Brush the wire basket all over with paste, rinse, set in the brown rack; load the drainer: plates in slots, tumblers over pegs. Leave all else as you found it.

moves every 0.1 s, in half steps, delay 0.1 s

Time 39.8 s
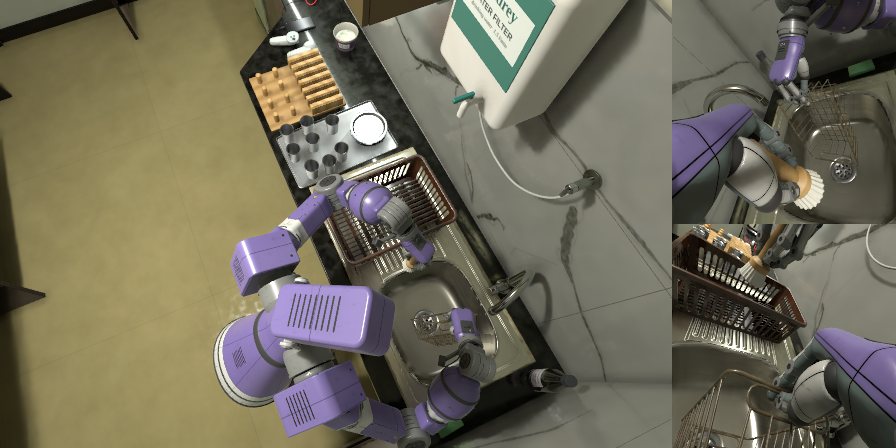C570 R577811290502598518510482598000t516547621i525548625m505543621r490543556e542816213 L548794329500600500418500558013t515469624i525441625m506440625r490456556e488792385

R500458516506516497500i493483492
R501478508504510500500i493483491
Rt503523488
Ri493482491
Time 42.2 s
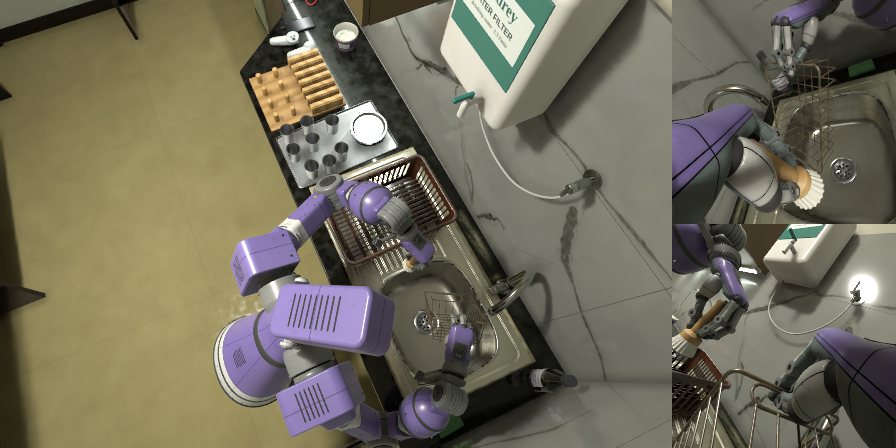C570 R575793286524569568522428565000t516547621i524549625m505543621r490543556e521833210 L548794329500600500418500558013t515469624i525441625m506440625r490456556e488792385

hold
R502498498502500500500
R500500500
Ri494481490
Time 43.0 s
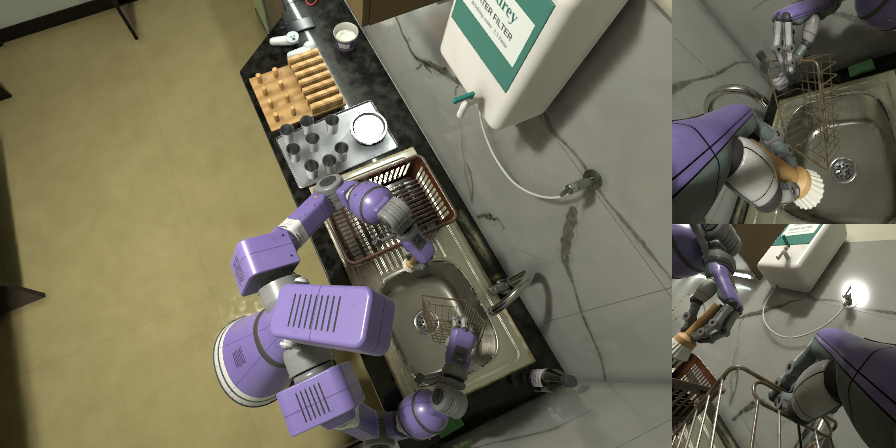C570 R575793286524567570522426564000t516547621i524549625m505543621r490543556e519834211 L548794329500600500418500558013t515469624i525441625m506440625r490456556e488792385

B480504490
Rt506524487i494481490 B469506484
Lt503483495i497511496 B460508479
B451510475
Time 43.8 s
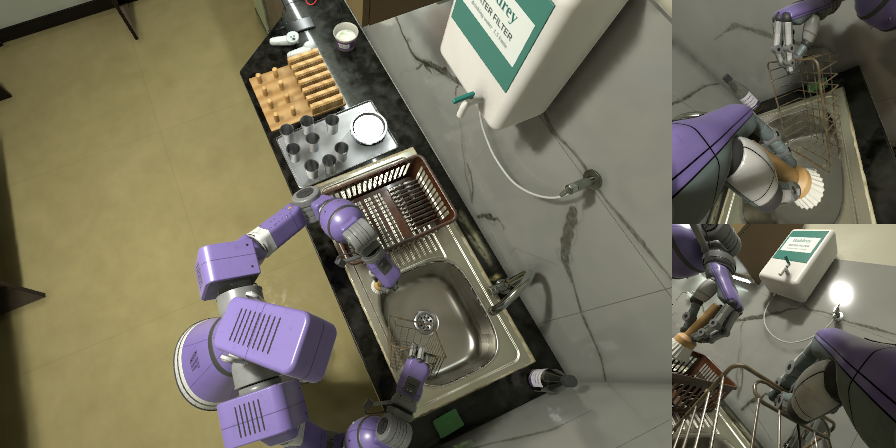C570 R538793262533567566531426560000t516547621i524549625m505543621r490543556e473834196 L517795309499600500427500568014t516469624i524440625m506441625r490456556e465792373

B434515465
Rt507525486i494479489 B435515465
B440514468
Rt508525486 B443513470
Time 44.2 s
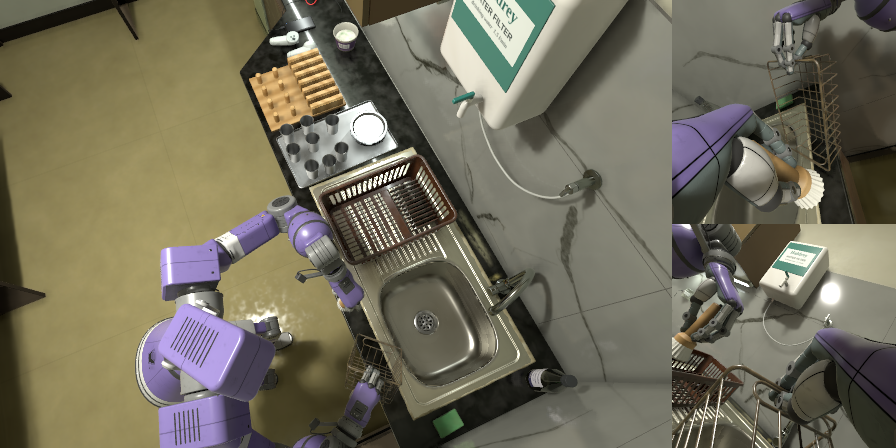C570 R507792248540567562537426556000t516547621i523549625m505543621r490543556e436834189 L491794297500600500434500575014t516469624i524440625m506441625r490456556e447792366

B449511473
B456509477
B464507481
B474505487
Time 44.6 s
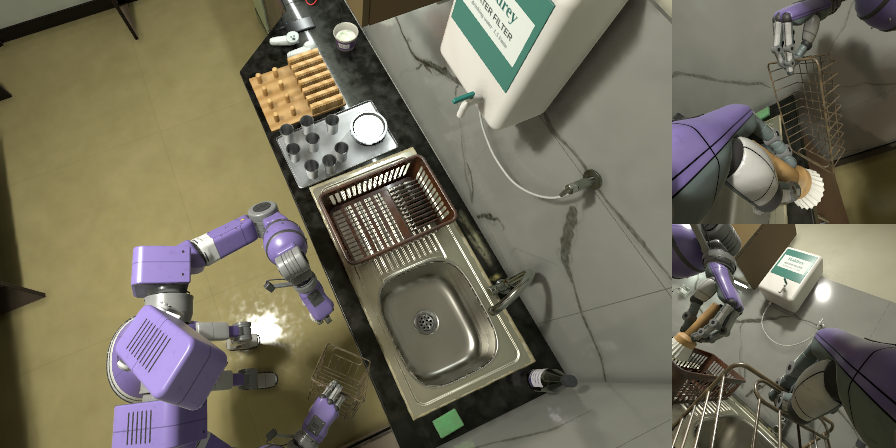C570 R485792241544567559540426554000t516547621i523549625m505543621r490543556e411834186 L473794291500600500440500580014t516469624i524440625m506441625r490456556e434792362

Rt509525486 B485503492
Lt501483494m500507497
hold
Ri493479489
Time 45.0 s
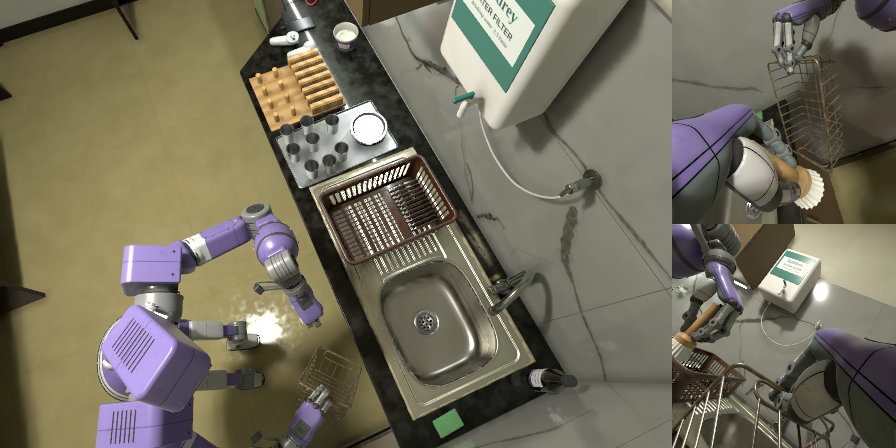C570 R482792239545567559541426553000t516547621i523549625m505543621r490543556e406834186 L470794290500600500441500581014t516469624i524440625m506441625r490456556e431792362

Lt501482494
Rt510526485i493478488
Ri492478488m499491495 Lt501481494i497512496m500508497
Ri492477488
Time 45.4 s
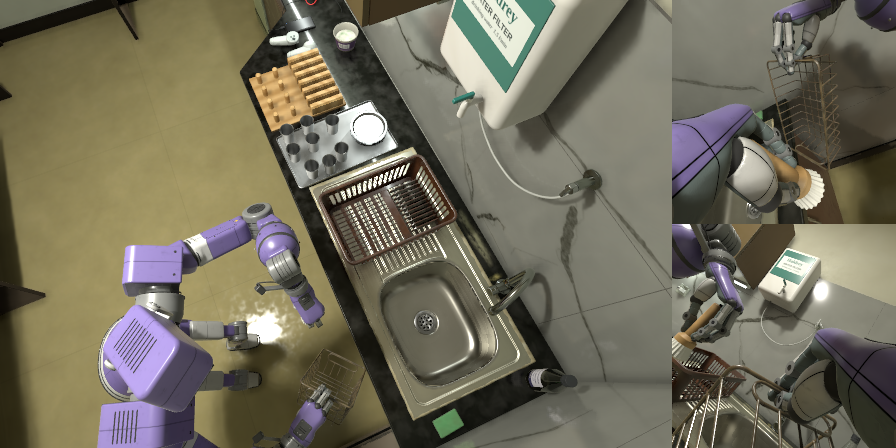C570 R482792239545567559541426553000t516547621i524549625m505543621r490543556e406834186 L470794290500600500441500581014t516469624i524440625m506441625r490456556e431792362

Ri492478488
Rt510526485
Lt501483495
Rt510527485i492478488 L502504502
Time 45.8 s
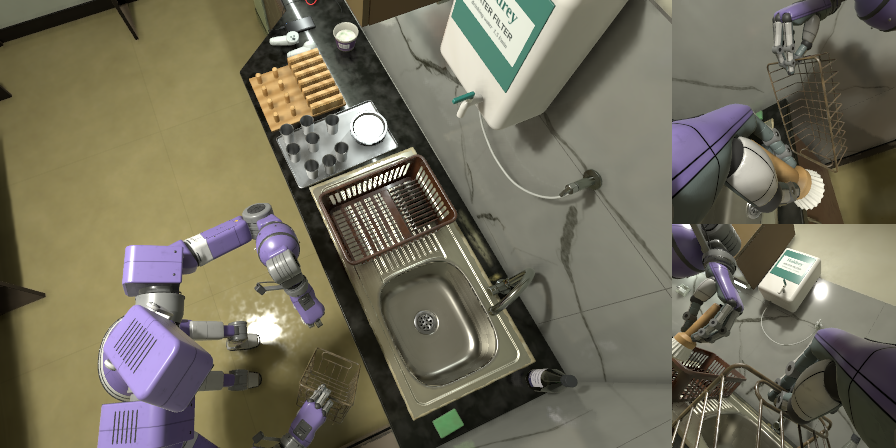C570 R482792239545567559541426553000t516547621i524548625m506542622r490543556e406834186 L470794290500600500441500581014t515469624i523440626m506441625r490456556e431792362

L513516508500504500500t501484495i498511496m500507497
Rt511527484 L528532517500510498500
L544552527498518498500t501484495i499510496m500506497
L557566535498522498500
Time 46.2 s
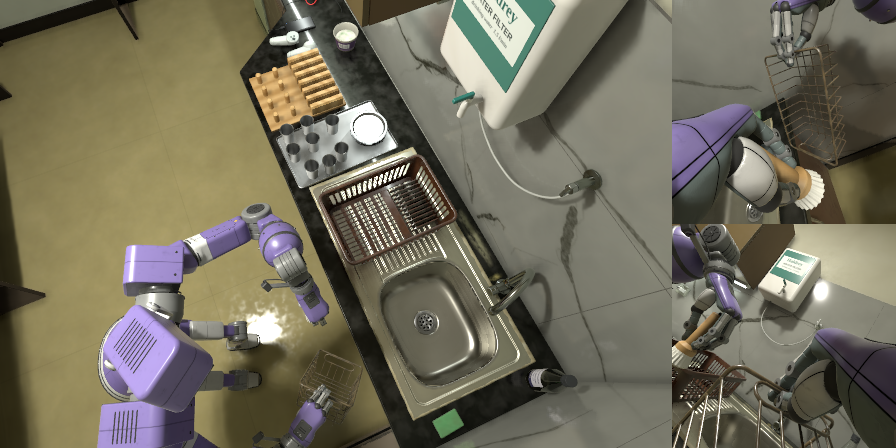C570 R482792239545567559541426553000t516547622i524548625m506543622r490543556e406834186 L476801293500600499447501585014t515470624i524441625m506441625r490456556e429795363

L563570539500522496500i498509497
L565570538501520496500
L565574538501522496500
L561576537501522496500
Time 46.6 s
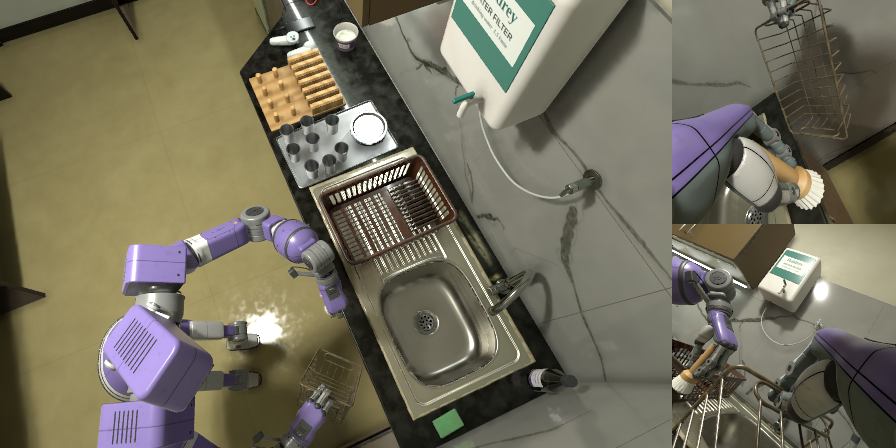C570 R482792239545567559541426553000t516547622i524548625m506543622r490543556e406834186 L490817301502600499462502592014t515470624i523440626m506441625r490456556e427800362

Rt512528484 L555580534501520496500
L548582528501518496500t502483495i498511496
Rt512528483 L535584522501514496500
L520582514502510498500
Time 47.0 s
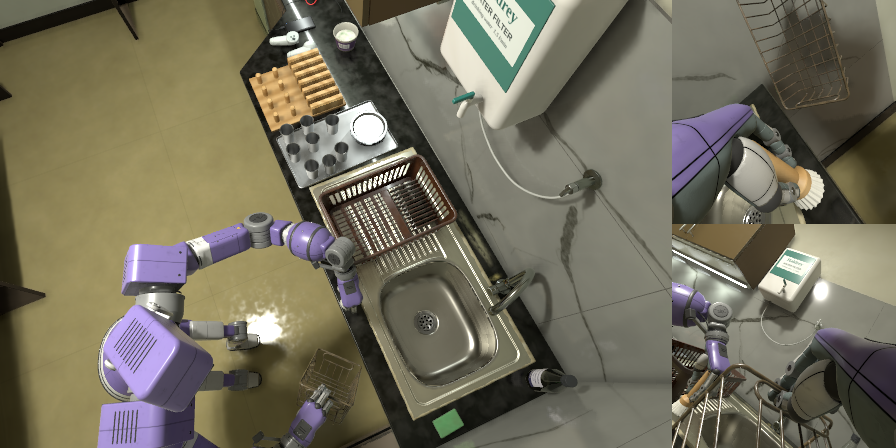C570 R482792239545567558541426553000t516547622i524549625m506543622r490543556e406834186 L500834307504600499474502597014t515469624i524440626m506441625r490456556e429804357

L509568507
L502550500
Rt513528483 L500530500
L500514500
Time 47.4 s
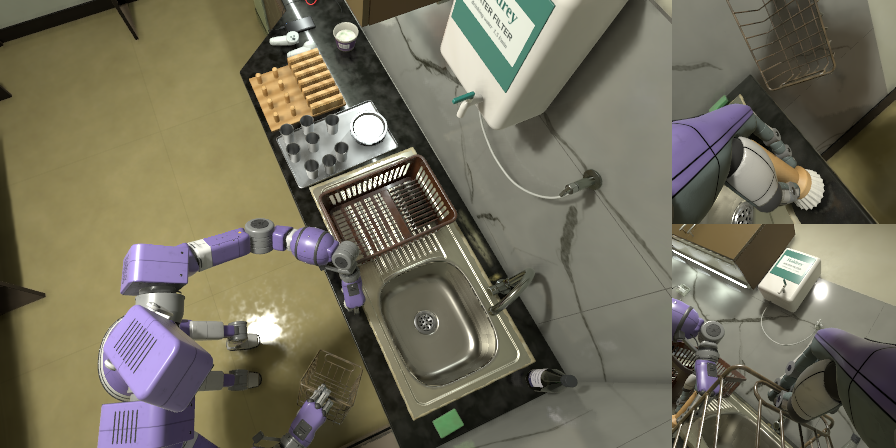C570 R482792239545567559541426553000t516547622i524549625m506543622r490543556e406834186 L501846308504600499476502597014t515469624i524440626m506441625r490456556e428807354

hold
hold
L498500500
hold
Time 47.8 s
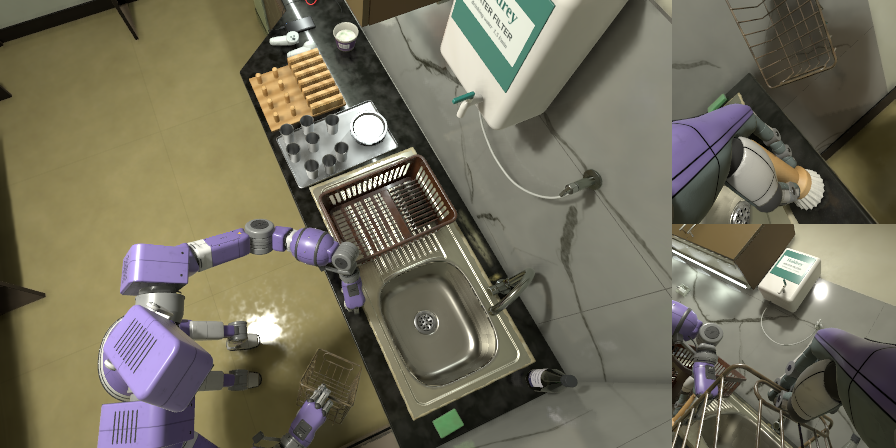C570 R482792239545567559541426553000t517547622i524549625m506543622r490543556e406834186 L501847308504600499476502597014t515469624i524440626m506441625r490456556e428808354

L500500500t501489497i499507498m500504498
Lt500497500i500502500m500501500
Lt500501500i500499500m500499500
Lt500501500i499499500m500499500
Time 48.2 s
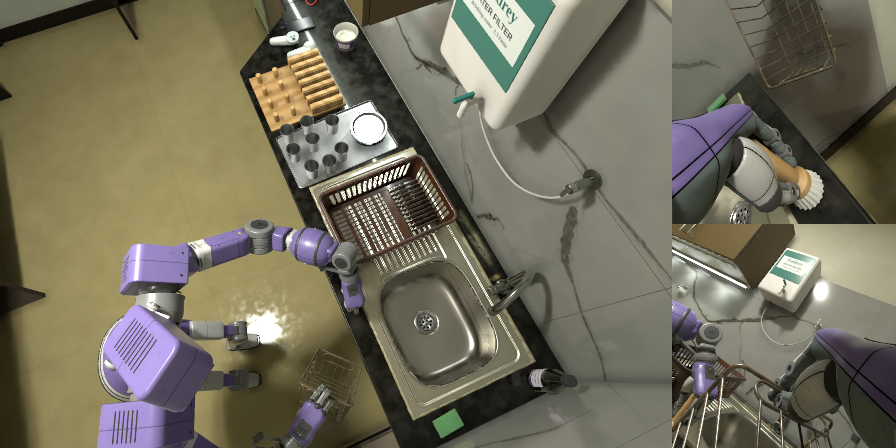C570 R482792239545567559541426553000t517547622i524549625m506543622r490543556e406834186 L501847308504600499476502597016t515471625i524440626m506440625r490456556e428808354

Lt500502500i499498500m500498500
Lt500502500i500497500m500497500
Lt500507500i500491500m500491500r500501502
Lt500510500i500488500m500488500r500501505
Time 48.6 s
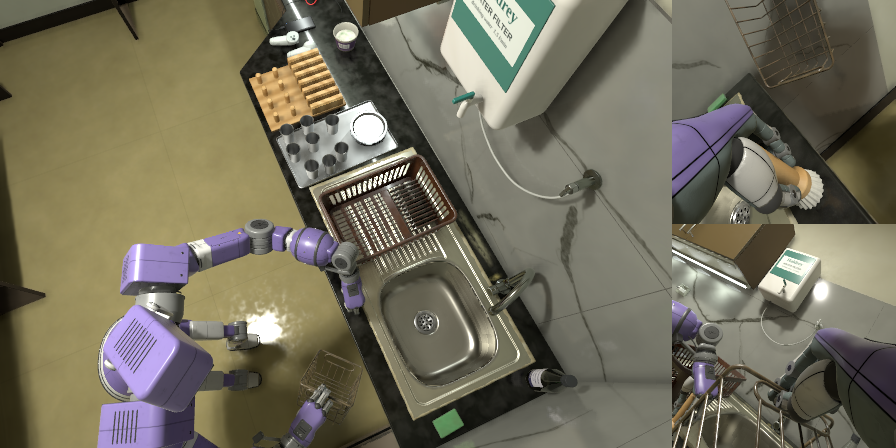C570 R482792239545567559541426553000t517547622i524549625m506543622r490543556e406834186 L501847308504600499476502597023t515474625i524436626m506436625r490457556e428808354

Lt500507500r500501505
Li500495499r500501505
Lm500498500r500501505
Lr500501504
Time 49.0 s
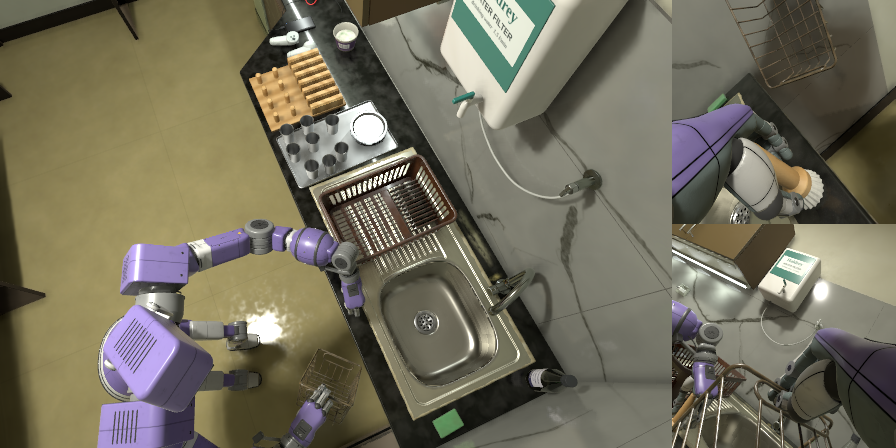C570 R482792239545567559541426553000t517547622i524549625m506543622r490543556e406834186 L501847308504600499476502597040t515481624i523426625m506426625r490458562e428808354

Lr500501504
Lr500501502
L500496500
L500488500
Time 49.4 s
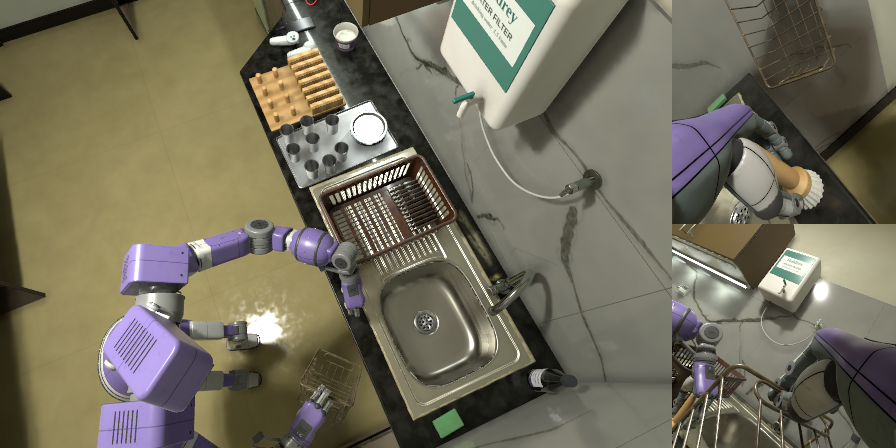C570 R482792239545567559541426553000t517547622i524549625m506543622r490543556e406834186 L501846308504600499476502597040t515481624i523426625m506426625r490460566e428808354

L500474500
L500448500
L500426500
L500412500
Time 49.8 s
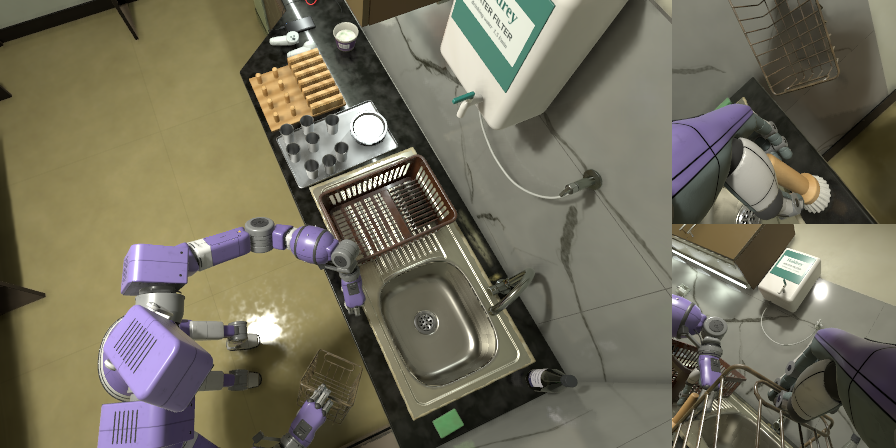C570 R482792239545567559541426553000t517547622i524549625m506543622r490543556e406834186 L501836308504600499476501597040t515481624i523426625m506426625r490460566e429804356

L498416500
L500436500
L500460500
L500482500
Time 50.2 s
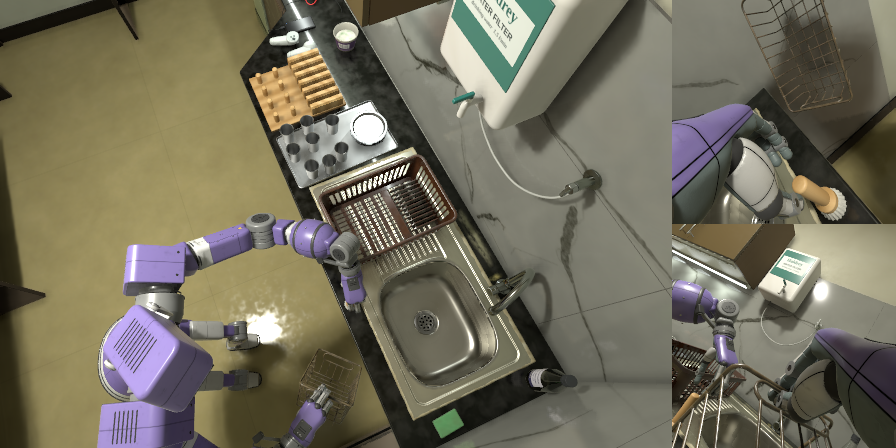C570 R482792239545567559541426553000t517547622i524549625m506543622r490543556e406834186 L501822308504600500476501597040t515481624i523426625m506426625r490460566e432798356

hold
hold
hold
Lt508496500i501493501m500498500
